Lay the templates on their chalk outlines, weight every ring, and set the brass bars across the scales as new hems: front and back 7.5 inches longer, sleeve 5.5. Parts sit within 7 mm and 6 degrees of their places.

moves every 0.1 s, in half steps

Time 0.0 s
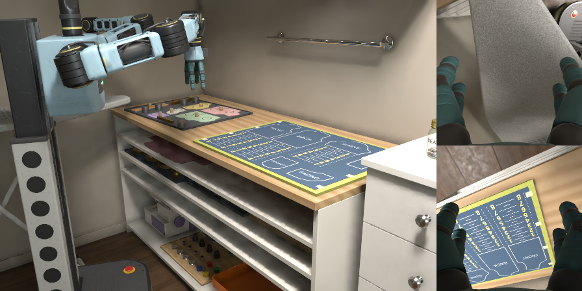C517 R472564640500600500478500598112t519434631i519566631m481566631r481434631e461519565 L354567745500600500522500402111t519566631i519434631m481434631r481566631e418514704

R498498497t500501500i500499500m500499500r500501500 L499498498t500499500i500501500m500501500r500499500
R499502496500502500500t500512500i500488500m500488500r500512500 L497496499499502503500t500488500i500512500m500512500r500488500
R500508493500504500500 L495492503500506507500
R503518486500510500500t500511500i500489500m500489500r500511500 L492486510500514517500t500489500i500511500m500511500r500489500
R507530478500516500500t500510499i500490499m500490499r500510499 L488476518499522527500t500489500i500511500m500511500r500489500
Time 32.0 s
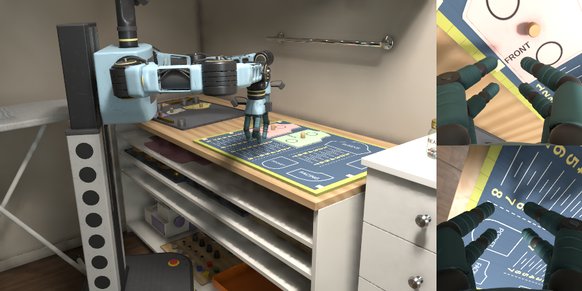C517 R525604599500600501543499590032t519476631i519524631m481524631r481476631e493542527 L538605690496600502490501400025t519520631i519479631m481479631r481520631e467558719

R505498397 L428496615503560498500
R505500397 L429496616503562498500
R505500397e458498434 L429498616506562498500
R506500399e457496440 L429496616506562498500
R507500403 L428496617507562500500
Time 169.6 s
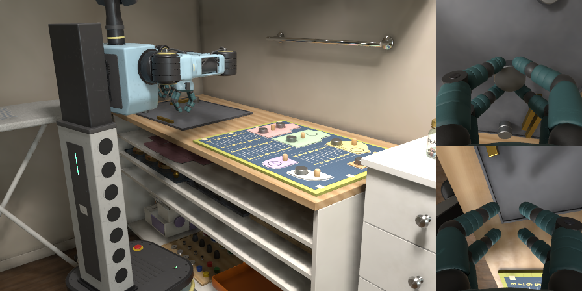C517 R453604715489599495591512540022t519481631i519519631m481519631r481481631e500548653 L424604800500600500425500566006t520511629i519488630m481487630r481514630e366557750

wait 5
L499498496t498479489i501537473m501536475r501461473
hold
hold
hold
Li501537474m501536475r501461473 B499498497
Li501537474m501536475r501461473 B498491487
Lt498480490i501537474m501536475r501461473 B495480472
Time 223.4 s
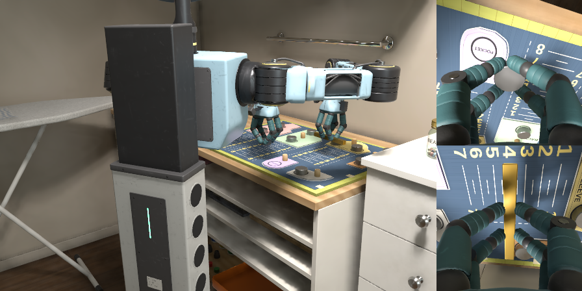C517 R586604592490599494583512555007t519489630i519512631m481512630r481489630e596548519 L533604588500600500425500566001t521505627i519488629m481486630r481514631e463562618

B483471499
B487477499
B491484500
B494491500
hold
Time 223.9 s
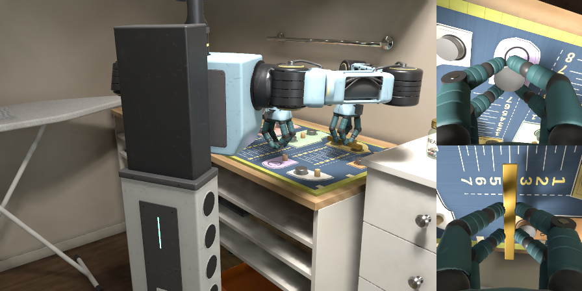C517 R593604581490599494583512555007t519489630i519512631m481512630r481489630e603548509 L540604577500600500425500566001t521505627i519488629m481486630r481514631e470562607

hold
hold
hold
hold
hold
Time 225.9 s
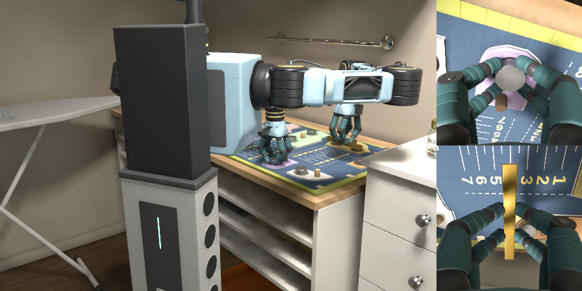C517 R593604581490599494583512555007t519489630i519512630m481512630r481489630e603548508 L537618580500600500425500566019t520518630i519482630m481482630r481520631e466568607

L497500499t498510501i500491501
Lt499502500i500497500m500497500r500502500
Lt499498500i500501500m500501500
Lt500497500r500499500
hold
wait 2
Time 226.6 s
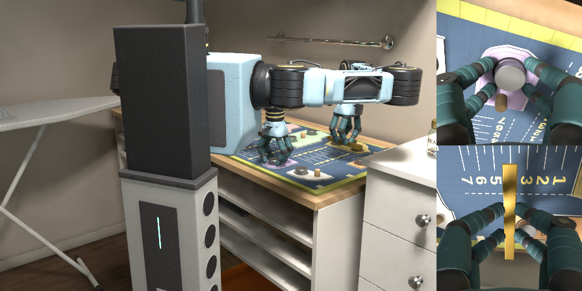C517 R593604581490599494583512555007t519489630i519512631m481512630r481489630e603548508 L537618580500600500425500566032t519524631i519476631m481476631r481524631e466568607

R491496504 L497492499
R481496508 L497482499
R465496519 L497464499
R452496528500498500500 L494450499
R438496537 L482438505
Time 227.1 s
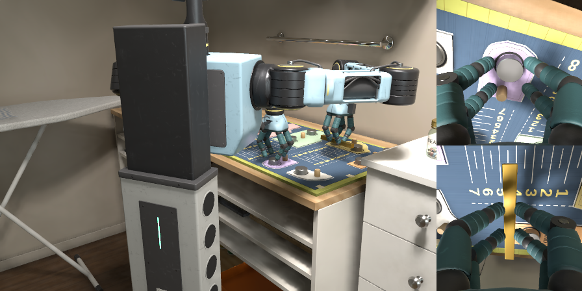C517 R587604585490599494583512555007t519489630i519512630m481512630r481489630e603548512 L537612580500600500425500566032t519524631i519476631m481476631r481524631e466566608

R431496540500498500500 L462438516e476470526
R431496540500498500500t499524488m500462471 L433456534e443464544
R436496537 L411478544500498500500e417474549
R450502529 L413494540e415488542
R465514519 L431498530
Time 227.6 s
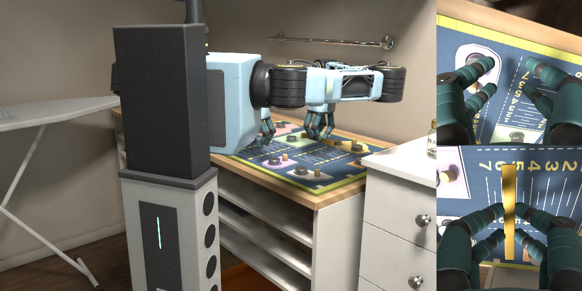C517 R574604593490599493582512556007t518489631i519512630m481512630r481489630e600549523 L523605588501600500424500565032t519524631i519476631m481476631r481524631e454561616

R481532508 L462500516
R489548498 L483500507
R492556496
R491556494500498500500
R493544497
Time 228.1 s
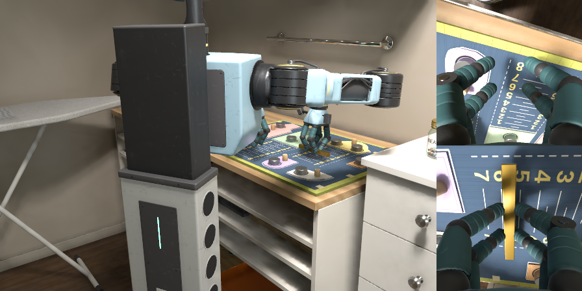C517 R572615594490599493582512556007t518489631i519512630m481512630r481489630e599553524 L520605589500600500424500565032t519524631i519476631m481476631r481524631e449561618

R495532496t500519491i500468479m500469481r500530481
R497516499t500507497i500488494m500489495r500511495
Rt500499500i500501500m500501500r500499500
R497500499t500497500i500503500m500503500r500497500
Rt500495500i500504500m500504500r500495500
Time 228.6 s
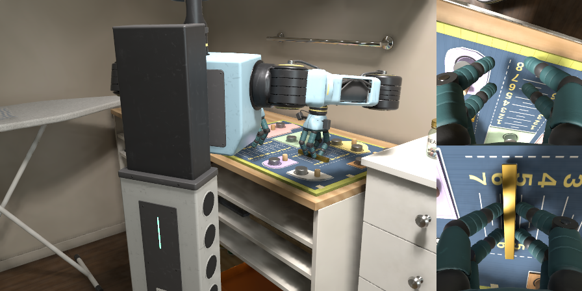C517 R572619594490599493581512557013t518486631i519515631m481515631r481486631e599554524 L519605589500600500424500565032t519524631i519476631m481476631r481524631e449561618

Rt500494500i500505500m500505500r500494500
R499498498
Ri500502500r500497500
Rm500501500
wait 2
R499492498 L487498509502500499500t500498499i500503499m500503499r500497499
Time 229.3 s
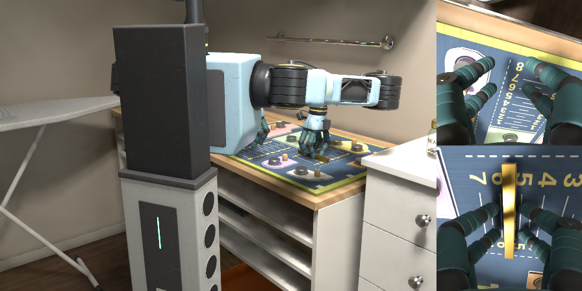C517 R572619593490599493581512557022t518481631i519519631m481519631r481481631e599554524 L519605589500600500424500565032t519524631i519476631m481476631r481524631e449561618

R499482498 L477498523503498498500t500491498i500513497m500513497r500488497
R497462499e503480498 L456498545508496497500t500497499i500504499m500504499r500496499
R497446499 L441498560509494496500t500491497i500514496m500513496r500487496
R497436499 L443496558509496496500t500502501i500496502m500496502r500503502
R496436498 L456496545506496498500r500504502
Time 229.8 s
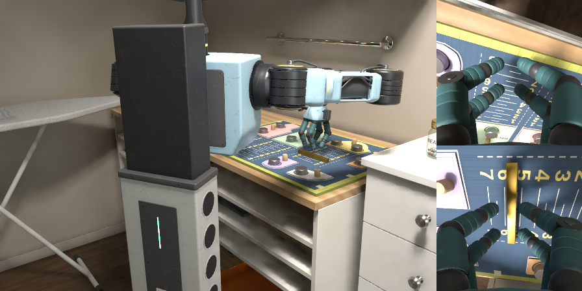C517 R572609594490599493582512557022t518481631i519519631m481519631r481481631e599551524 L510605600503600506422499563016t519518630i519485629m481485629r481516629e438560620

R499454498 L475498524
R499476498500500500500 Li500496501m500496501
hold
hold
L499498498502500499500
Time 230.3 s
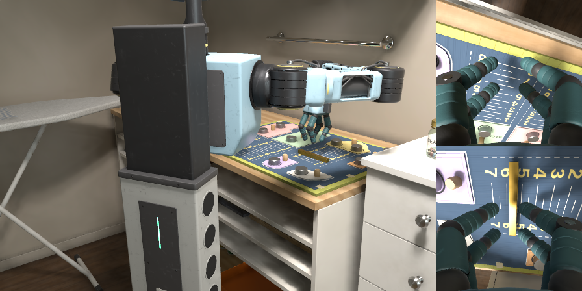C517 R572605594490599493582512557022t518481631i519519631m481519631r481481631e599549524 L508605602502600506422498562025t519520631i519479631m481479631r481521631e434560621

B501503498
B503509496
B504517493
B506524490
L494500502 B508531486
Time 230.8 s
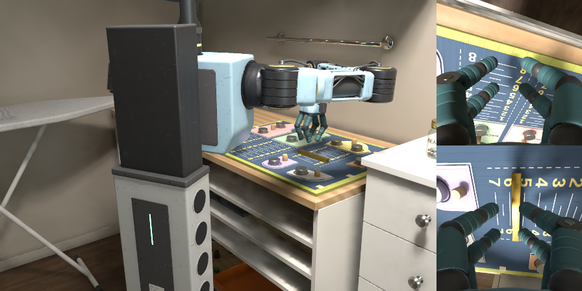C517 R568605596490599494583512555022t518481631i519519631m481519631r481481631e595549526 L504604606503600507423498564025t519520631i519479631m481479631r481521631e431560626

B510537483
B512543481
L497500499 B514548479
B515553477
B516557475
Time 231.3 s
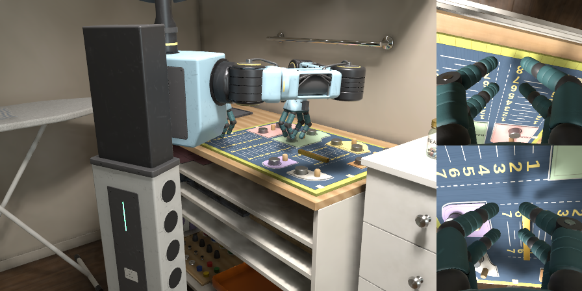C517 R555605607490599494587512548022t518481631i519519631m481519631r481481631e578549534 L493605622503600507428498570025t519520631i519479631m481479631r481521631e422560645

B518561473
B519565471
B519568469
B520570468
B521571468
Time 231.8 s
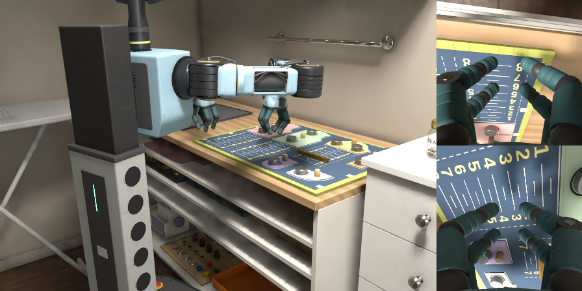C517 R539605623489599496592512538022t518481631i519519631m481519631r481481631e554549547 L479605644504600506436498577025t519520631i519479631m481479631r481521631e411560675

B521572468
B521572468
B521571468
B520570469
B520568470
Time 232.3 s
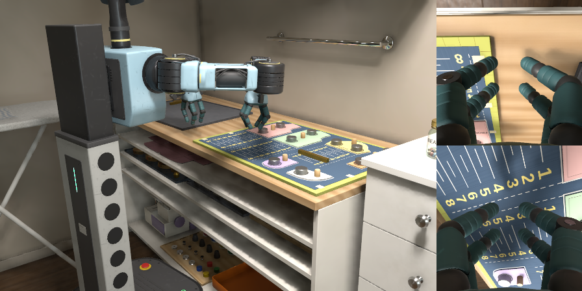C517 R524605642489599497595512528022t518481631i519519631m481519631r481481631e530549565 L466605670505600506446498584025t519520631i519479631m481479631r481521631e403560709

B519566471
B518563472
B516559474
B515554476
B514549478
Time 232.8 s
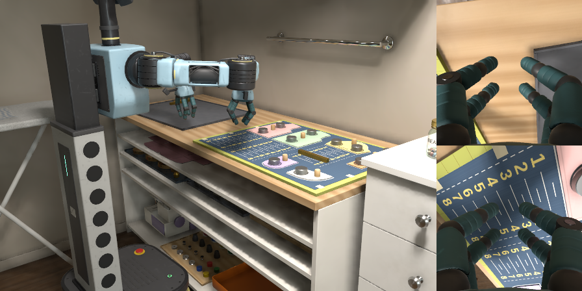C517 R513605659489599498598512518022t518481631i519519631m481519631r481481631e511549583 L458605693506600505454498589025t519520631i519479631m481479631r481521631e399560738

B513544480
B511538483
B509532486
B507525489
B505519491
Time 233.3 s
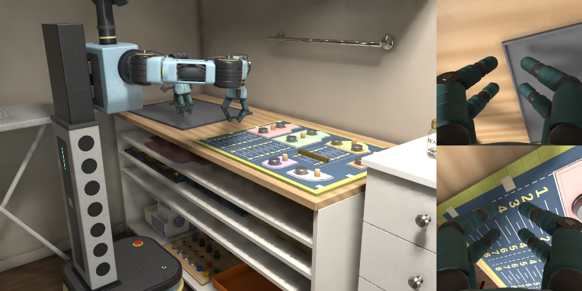C517 R508605670489599498598512513022t518481631i519519631m481519631r481481631e501549594 L455605706506600505459498591025t519520631i519479631m481479631r481521631e398560756

B503512494
hold
hold
hold
hold
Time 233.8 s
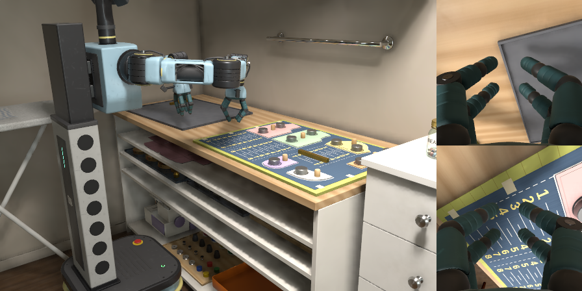C517 R507605670488599499599512512022t518481631i519519631m481519631r481481631e500549596 L455605707506600505460498591025t519520631i519479631m481479631r481521631e398560758

hold
hold
L493498515502500499500
L488498532502498496500
L480498567504496492500
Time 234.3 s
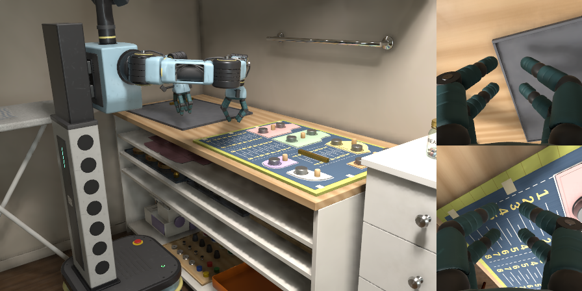C517 R507605670488599499599512512022t518481631i519519631m481519631r481481631e500549596 L454604711507600506459498591025t519520631i519479631m481479631r481521631e397560760

L473498599508494490500
L465496626509492489500
L462496640510490486500
L460496646511490485500
L458496648511490485500
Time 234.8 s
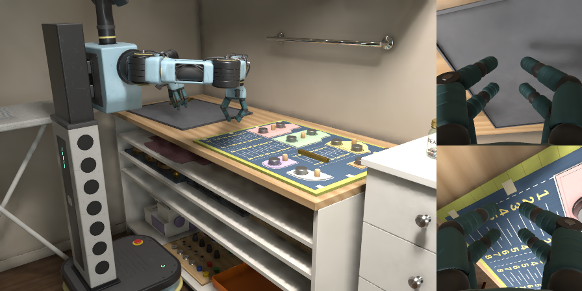C517 R507605670488599499599512512022t518481631i519519631m481519631r481481631e499549596 L447604739517598513453496588025t519520631i519479631m481479631r481521631e374557768

L458494648511490485500
L460494646511490485500
L460496646512490482500
L460496646512490482500
L460496646510492483500
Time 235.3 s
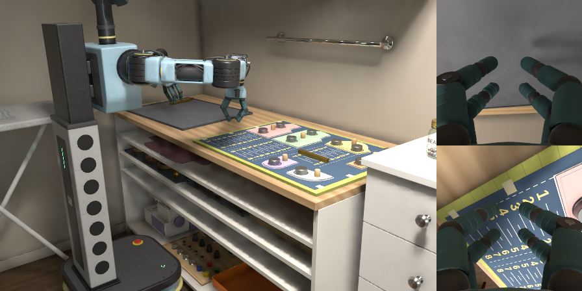C517 R507605670488599499599512512022t518481631i519519631m481519631r481481631e500549596 L439603772527594521446496584025t519520631i519479631m481479631r481521631e349553768

L461494648510492483500
L461496648510490483500
L460496646510490483500
L460496646510490483500
L460496644510492483500
